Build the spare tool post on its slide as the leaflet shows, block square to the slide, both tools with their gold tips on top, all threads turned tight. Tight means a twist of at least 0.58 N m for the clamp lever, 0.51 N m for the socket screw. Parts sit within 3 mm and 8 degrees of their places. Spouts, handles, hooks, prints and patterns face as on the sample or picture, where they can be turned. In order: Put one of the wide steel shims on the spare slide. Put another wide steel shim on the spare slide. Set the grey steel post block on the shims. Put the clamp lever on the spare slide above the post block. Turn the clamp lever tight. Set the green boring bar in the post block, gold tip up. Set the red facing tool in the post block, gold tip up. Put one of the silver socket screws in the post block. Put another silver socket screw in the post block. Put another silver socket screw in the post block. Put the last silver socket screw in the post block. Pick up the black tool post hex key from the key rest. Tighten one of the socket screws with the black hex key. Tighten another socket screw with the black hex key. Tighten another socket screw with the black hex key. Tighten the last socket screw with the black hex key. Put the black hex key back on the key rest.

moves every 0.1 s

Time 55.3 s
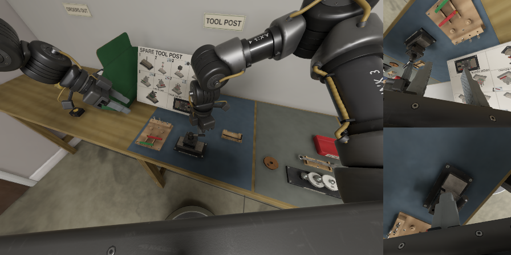C552 R513615332500600501542501409000e568519330 L444586341551583520465498594045e362533285 E496551

R504488511499511501540 L497536494501510513500
R507482515500523504540 L495546493501514519500
R513481516500536506540e530495496 L494554492500519523500
R518480516499545508534e538495494 L493556493498522526500
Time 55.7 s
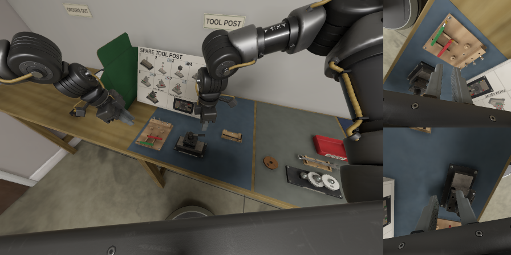C552 R516608338494600502504502400038e576517329 L441606339530595511489491599016e369533294 E496551

R521480513497548508500 L493552493497522524500
R521482510496549509500 L494547493496520521500
R519484508495549509500 L495540494497515516500
R517486507494549509500 L496532496497510511500e527503520
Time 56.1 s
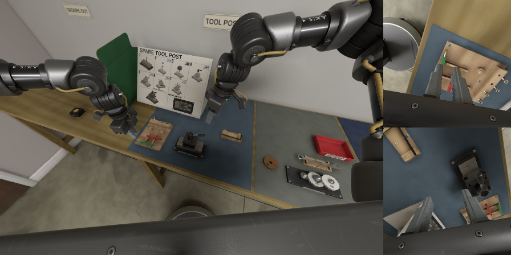C552 R524601343483598504438492422050e593518326 L438625336505600502517498599016e383536308 E496551

R517486507492549510500 L497523497498507507500e520498513
R518487506491549510500 L499513499499504504500e511497507
R519487505489548510500 L500506499e505499503
R518488505488548511500
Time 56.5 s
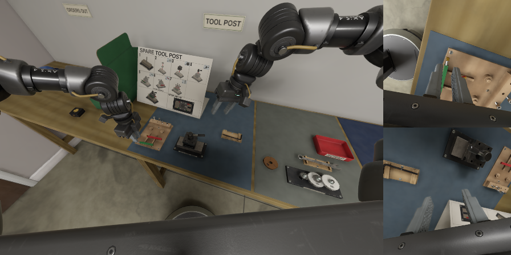C552 R532595345472596506405473482050e608521321 L438630336500600500522500598016e388536311 E496551

R517488505487547511500e532508485
R518488505485547511500e531508484 L500500500
R519488505484546512500e530509483
R520488505483546512500
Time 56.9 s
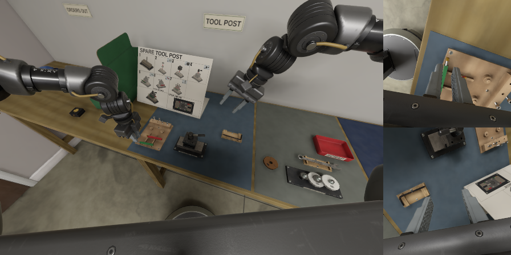C552 R540590348461592509423462551050e621525315 L438630336500600500522500598016e389536311 E496551

R522489504481545512500
R522488504480544512500
R524488505479543513500
R526488505478542513500
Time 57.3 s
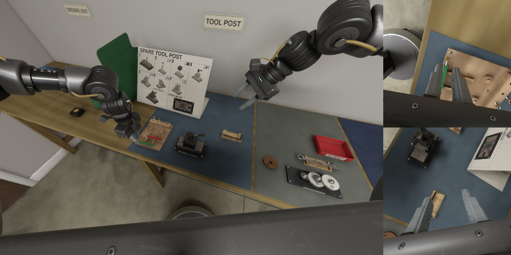C552 R550585349451586511477475594050e633530307 L438630336500600500522500598016e389536311 E496551

R527490505479538512500e524509477
R526494504482532510500
R519498503486523507500
R512503501491514504500
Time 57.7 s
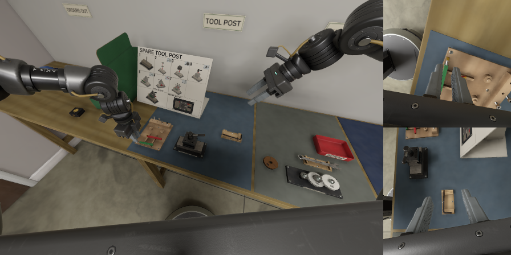C552 R559583351445582513519498598050e641534299 L438630336500600500522500598016e388535311 E496551

R505504501496506502500
hold
hold
hold
L499510500
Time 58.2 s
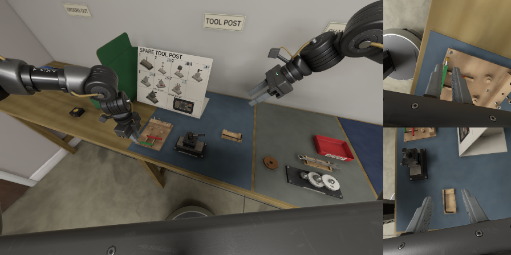C552 R560584351444582513522500597050e642535298 L438630336500600500522500598016e389535311 E496551

L498519500
L498522500
L499518500
L500511500
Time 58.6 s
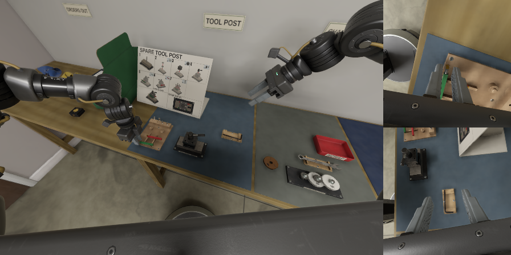C552 R560584351444582513522500597050e642535297 L438638336500600500522500598016e389541312 E496551

R500499499
hold
L500499500500501500484
hold
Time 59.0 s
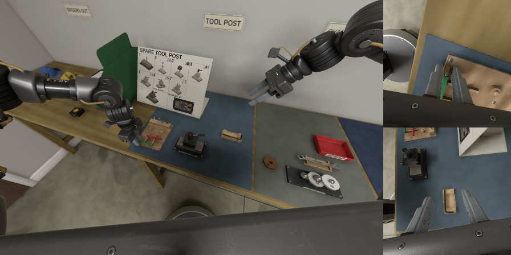C552 R560584351444582513522500597050e642535298 L438639336500600500522500598016e389542313 E496551

L500500500500500500500
hold
hold
hold
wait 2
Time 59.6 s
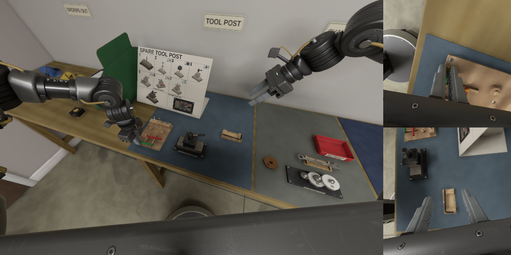C552 R560584351444582513522500597050e642535298 L438639336500600500522500598007e389542313 E496551

L499493500
L501485499
L510480497
L522480493500501500500e516484506
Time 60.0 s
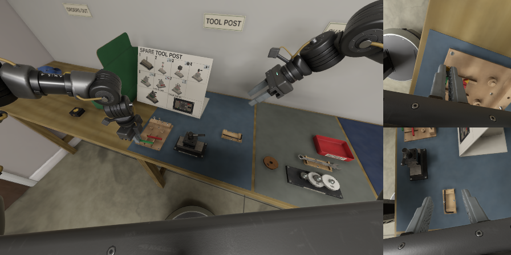C552 R560584351444582513522500597050e642535298 L440633335500600500522500598007e389539312 E496551

L538481490500503500500e528484512
L550484487500503500500e537486516
L556488485500504500500
L558491485500504500500
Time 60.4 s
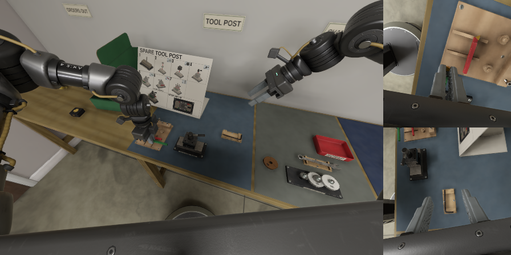C552 R560584351444582513522500597050e642535298 L461627330500600500527500596007e404533318 E496551

L557495486499504500500
L554498487499503500500
L547501490500503499500
L539504494
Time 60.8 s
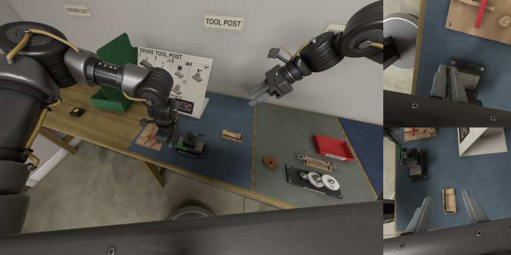C552 R560584351444582513522500597050e642535298 L482627325500600500532500595007e424533324 E496551

L525506498500501499500e525503503
L514507500
L505504501
hold
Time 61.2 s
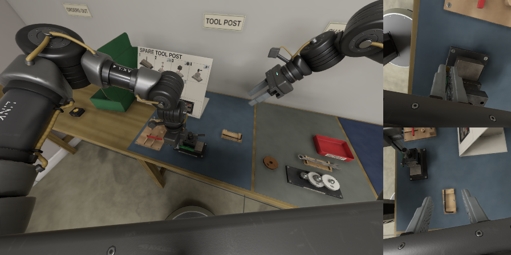C552 R560584351444582513522500597050e642535298 L488629325500600500532500595007e432534325 E496551

hold
hold
L503500504
L506500509
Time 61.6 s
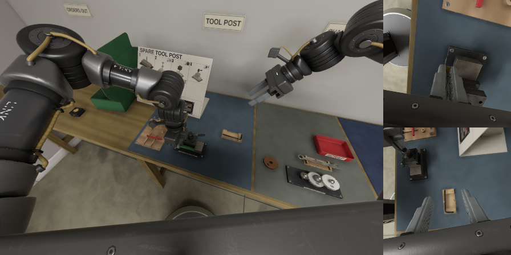C552 R560584351444582513522500597050e642535298 L489629326500600500532500595007e432535325 E496551

L506500510
L505500508
L504501506500498500500
L502501504500497500500
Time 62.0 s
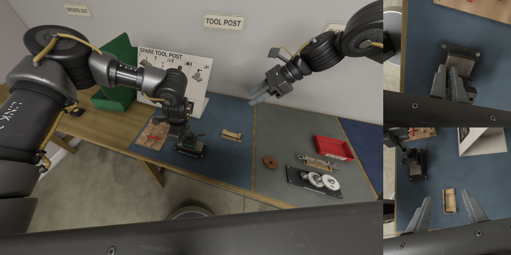C552 R560584351444582513522500597050e642535298 L490629329500600499530500595007e434535325 E496551

L501501502
L500500501501499500500
hold
hold
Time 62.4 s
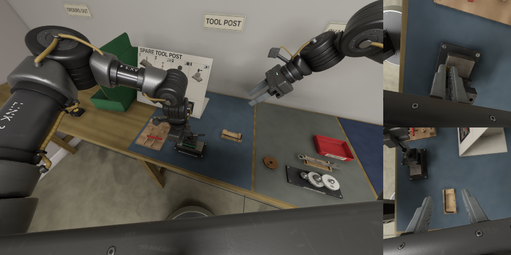C552 R560584351444582513522500597050e642535298 L491629329500600500530500595007e435535325 E496551

L501500501500499500510
L501500501500499500508
hold
hold
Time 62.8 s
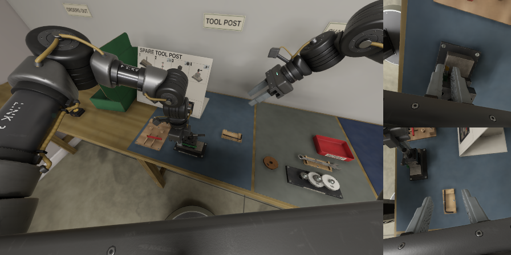C552 R560584351444582513522500597050e642535298 L491629329500600500529500596015e435535325 E496551

L499500500
hold
hold
hold
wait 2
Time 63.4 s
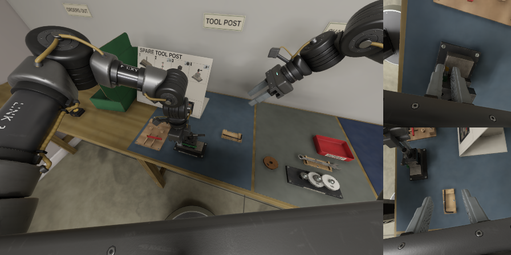C552 R560584351444582513522500597050e642535298 L491629330500600500529500596015e435535325 E496551

L498494500
L495488500
L486483503500499500500
L476484508
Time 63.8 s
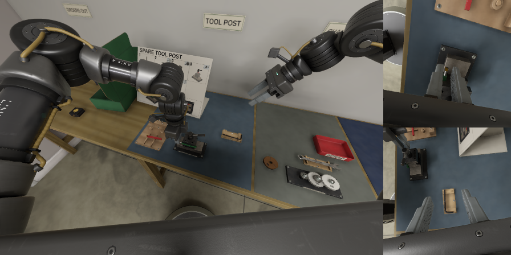C552 R560584351444582513522500597050e642535298 L487624330500600500528500596015e432533325 E496551

L463492516500498500500
L455502520500497500500
L458511519500497500500
L468516515500497500500e477508497
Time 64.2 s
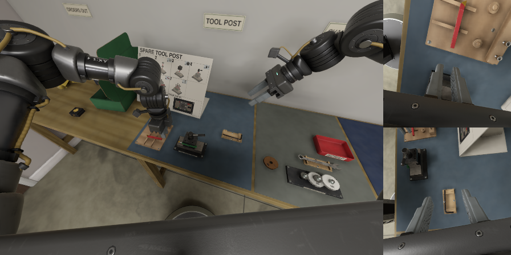C552 R560584351444582513522500597050e642535298 L471626338500600500525500597015e418533322 E496551

L482516509
L492512504
L498507501
hold
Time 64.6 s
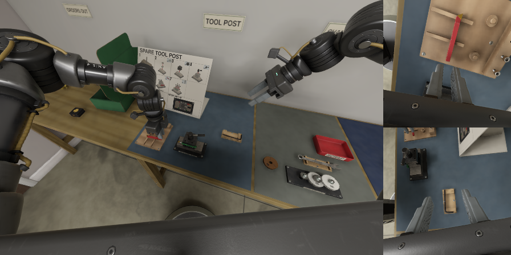C552 R560584351444582513522500597050e642535298 L467630340500600500524500597015e414536322 E496551

hold
hold
L500509500
L500519500500499500500
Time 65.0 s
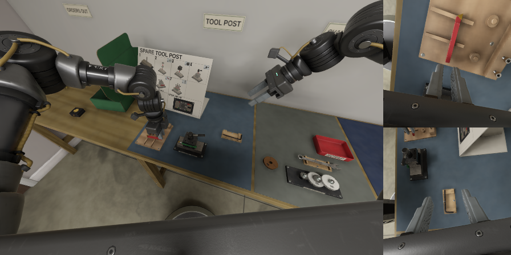C552 R560584351444582513522500597050e642535298 L467633340500600500524500597015e414537323 E496551

L500522500
L499518501
L499511500
L500504499
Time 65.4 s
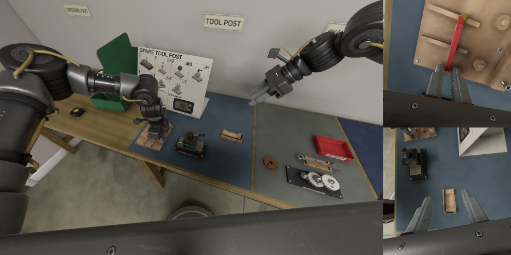C552 R560584351444582513522500597050e642535297 L467639340500600500523500597015e415542324 E496551

hold
L500499500500500500485
hold
L500500500
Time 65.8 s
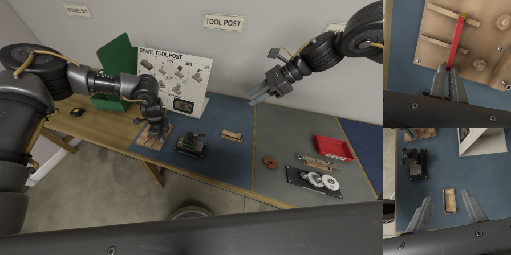C552 R560584351444582513522500597050e642535298 L467639340500600500523500597007e415542324 E496551

hold
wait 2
L500493500
L500485500500502500500
L503482501500513500500
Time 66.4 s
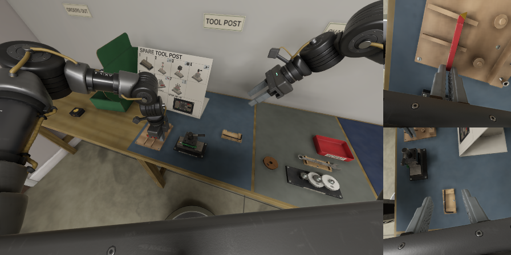C552 R560584351444582513522500597050e642535297 L467636340500600500524500597006e415540323 E496551

L507484502500526500500
L511486503500539500500e514483500
L514489504500547500500e517481500
L515491504501551500500
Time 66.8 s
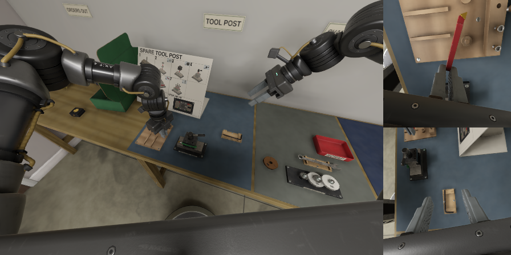C552 R560584351444582513522500597050e642535298 L471631341500600500568500573006e419534323 E496551

L515492504501551500500
L514494504500551500500
L514495504500552500500
L513496504500552499500e518487498
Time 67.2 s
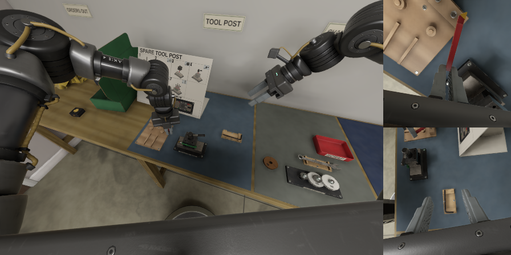C552 R560584351444582513522500597050e642535298 L477628343500600500600500507006e427529323 E496551

L513496503501551499500
L514496503501552500500
L514496503501552500500
L515497503500551500500
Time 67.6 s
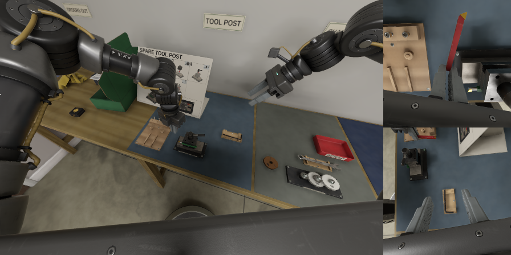C552 R560584351444582513522500597050e642535298 L483626344500600500578500438006e434524322 E496551

L515498503500551500500e522490497
L516499503500551500500e524489496
L517500503500551500500e523494497
L517502501500547500500e516503500
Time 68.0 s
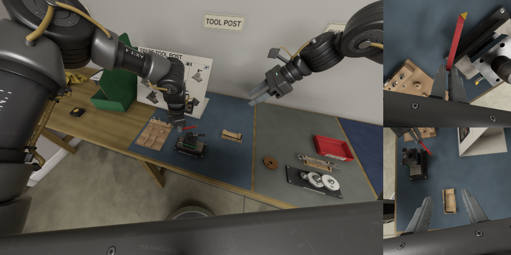C552 R560584351444582513522500597050e642535298 L490626345500600500516500401006e444520321 E496551

L515505500501542499500
L510507498500531499500e508506501
L505506497500520500500e503507502
L502504498500509500500e499508503
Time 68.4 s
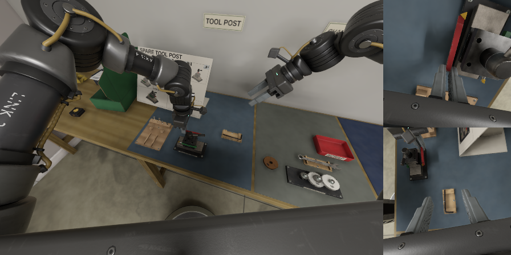C552 R560584351444582513522500597050e642535298 L494628345500600500470500405006e448523321 E496551

hold
hold
hold
L499499494
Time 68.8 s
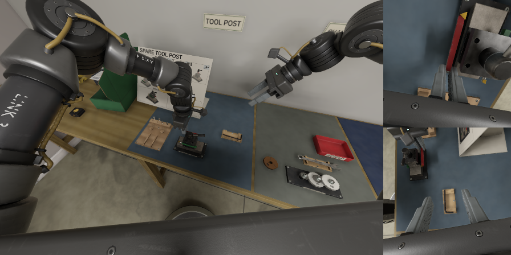C552 R560584351444582513522500597050e642535298 L494629345500600500468500405006e447524322 E496551

L499499489
L499499488
L499500490500501500500
L500501493
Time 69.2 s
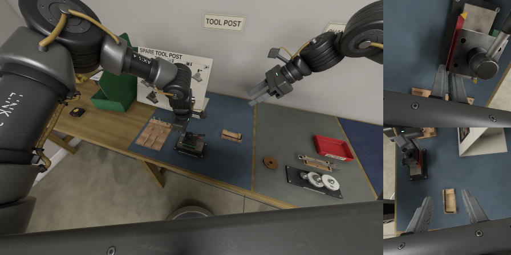C552 R560584351444582513522500597050e642535298 L494629341500600500467500406006e446523322 E496551

L500502495500502500500
L500501497
hold
hold
